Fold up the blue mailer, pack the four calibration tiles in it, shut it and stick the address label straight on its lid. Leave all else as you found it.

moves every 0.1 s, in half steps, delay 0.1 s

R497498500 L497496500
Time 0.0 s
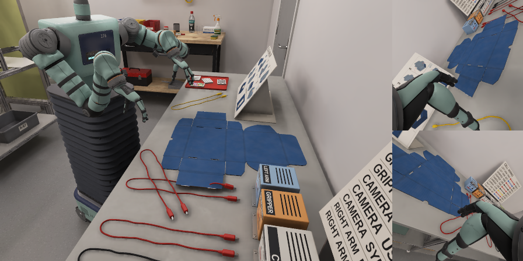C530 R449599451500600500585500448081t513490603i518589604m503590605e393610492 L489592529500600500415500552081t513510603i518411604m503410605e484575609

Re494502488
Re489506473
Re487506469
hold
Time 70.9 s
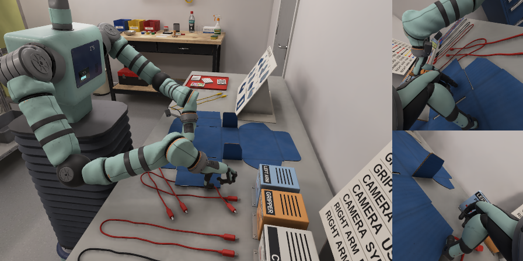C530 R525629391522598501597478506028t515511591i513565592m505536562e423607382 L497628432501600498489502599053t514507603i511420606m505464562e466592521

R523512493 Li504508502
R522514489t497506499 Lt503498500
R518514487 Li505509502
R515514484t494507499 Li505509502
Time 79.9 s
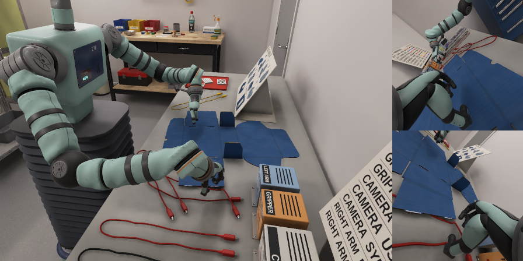C530 R517623384510599504562490578025t514514591i514565592m505536562e429594368 L503619478502599488491512599027t513488591i513434592m505464562e460592560

R471492533513462500500 L516492626493494499500
R473494530512462502500 L519492626493492499500t500502500
R477496525510462500500 L519494623493492499500
R478504521510468500500 L517508619494492501500
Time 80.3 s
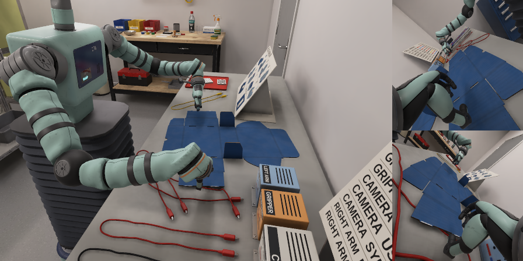C530 R511622391508598516537482591025t514513591i514565592m505536562e430594369 L507617505503598482486518597025t513487591i513435592m505464562e449589577

R478514521507476501500 L516526608494494501500e460504527
R483520517504486501500 L511540573496496499500
R491524508503494500500 L503548531
R496518502 L501534506
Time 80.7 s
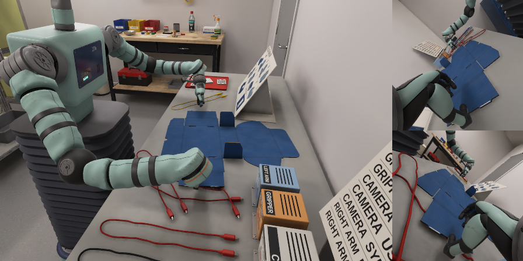C530 R508626395505598521523478595025t514513591i514565592m505536562e431594371 L510624524504597478483522596025t513487591i513435592m505464562e441589584

L498514499
R497500500
R497498500 L497500500
hold
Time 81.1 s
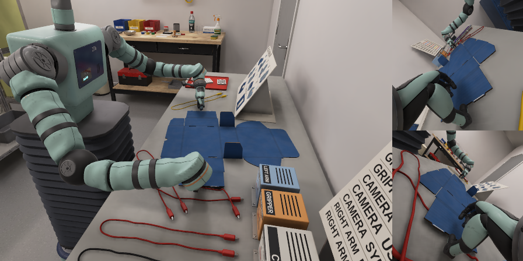C530 R508628396505597522522478595025t514513591i514565592m505536562e431595371 L511628524504598478482522596025t513487591i513435592m505464562e440591583

hold
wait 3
R496498499 L498498499
hold
hold
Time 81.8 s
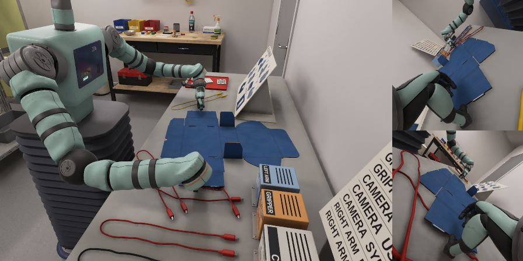C530 R507628396505598522523478595025t514513591i514565592m505536562e431595371 L511628524504598479482522596025t513487591i513435592m505464562e440592583

R497506497 L497506497
R494516498 L495516493499500502500
R495512503 L496512489
R497502510 L497502485
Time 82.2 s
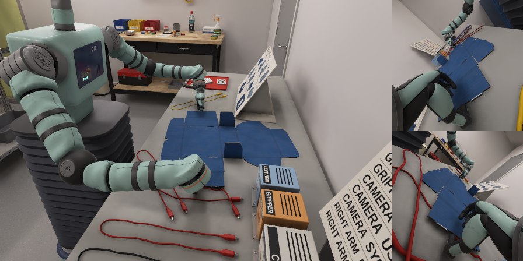C530 R507630395505597522523478595025t514513591i514565592m505536562e431596372 L510630523504598478482522596025t513487591i513435592m505464562e440593582

R498498512 L497498487
R499496507 L498496493
R499492504 L499492494t500499500
R499488504t500501500 L498488496
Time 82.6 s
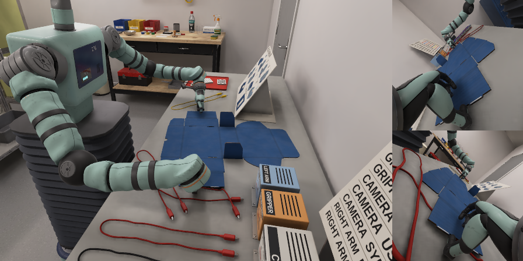C530 R507630397505598521522478595026t513512591i514565592m505536562e430596372 L510630521503598478482522596026t513488591i513435592m505464562e440593581

R498484506 L498486496
R498482506 L498482496
R498480506t500502499 L498480493t501497499
R498478509 L498478493
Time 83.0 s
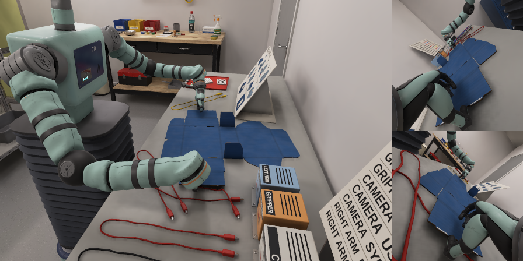C530 R507628397505598521522478595026t513512591i514565592m505536562e430596371 L510628521504598478482522596027t513489591i513435592m505464562e441592582

R498474512 L499474489t501496498
R499472514t501503499 L497470485
R501470518 L498468480t501495498
R500470523 L498470478
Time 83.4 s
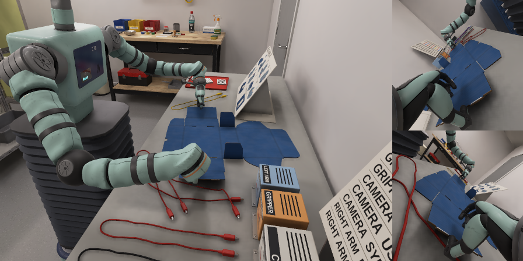C530 R507623399505598521522478595026t512512591i514565592m505536562e430595370 L510623519504598479482522596027t513488591i513435592m505464562e442590583

R499470527 L499470473
R499470527 L498470470t500501501
R499480530t500499501 L497480469
R498490534 L496490466t500502501
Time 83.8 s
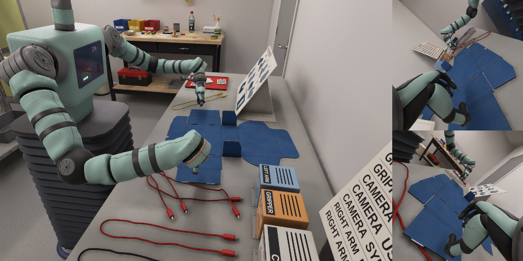C530 R507617404505598521523478595024t513515590i514565592m505536562e431594370 L510617513504598478482522596023t514485590i513435592m505464562e445588582

R498496537 L496496463
R499498533t500499500e506510521 L498496468t500501500
R498496499 L499496502
R497496462 L497496539
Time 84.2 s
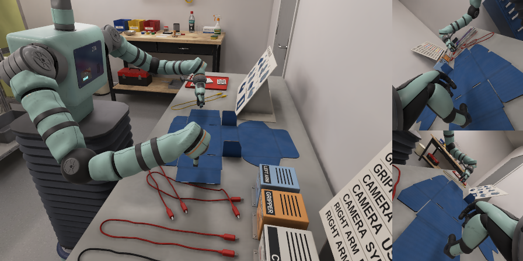C530 R507617412505598521523478595025t513514591i514565592m505536562e432595373 L510616506504598478482522596024t514486591i513435592m505464562e448589579

R495498442 L498498557
R495500442 L499500558
R497488459 L500488541
R491474480500502500500 L492474522500498500500
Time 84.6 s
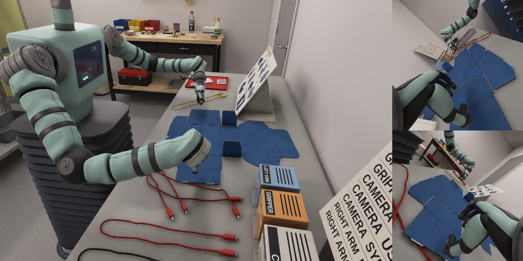C530 R507617401505597522523478595025t513513591i514565592m505536562e431593369 L510617516504597478482522596025t514487591i513435592m505464562e444587584

R455476505500512500500 L454476496500490500500e466498524
R416484528500520500500 L415484475500480500500e438506532
R399492542500524500500e402546488 L398494461500476500500e433510529
R407506551502524501500e409548504 L407508453500476500500e443520513
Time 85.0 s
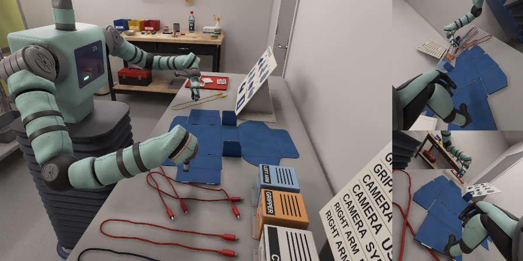C530 R498613402507598521530478593025t513513591i514565592m505536562e421596364 L501613517506598479475522594025t514487591i513435592m505464562e436586590

R446542557502518501500e441550529 L446540446500482500500e467544484
R488570557502510501500e470550550 L485568445499490502500
R505566538502504501500e486538546 L504566463499496502500
R503548518 L504548483500498500500
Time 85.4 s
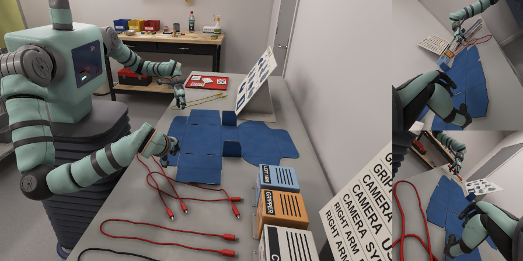C530 R486621413510598520543478588025t513513591i514565592m505536562e407606370 L488621505509598480462522590025t514487591i513435592m505464562e428594587

R497524507 L497524495
R493506502 L494504498
hold
hold
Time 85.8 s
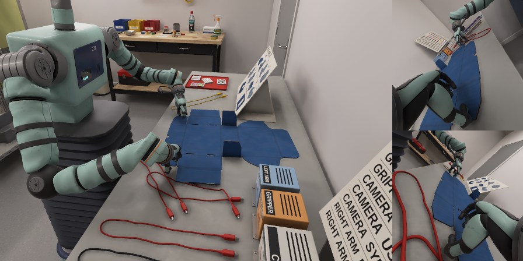C530 R486628416510597520543478587025t513513591i514565592m505536562e406609374 L489628503509597480461522589025t514487591i513435592m505464562e426598584

hold
hold
hold
R498496522500508500500 L515498520500506500500
